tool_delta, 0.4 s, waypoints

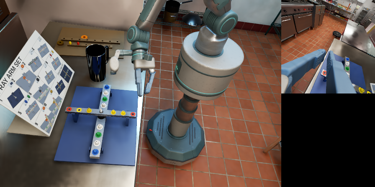R 68 644 545, 11 51 -85, -99 -4 -15, 9. Base. Camera 1777, 7 76 64, 100 -10 0

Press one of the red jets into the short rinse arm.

R500500500500500500501 B396529500
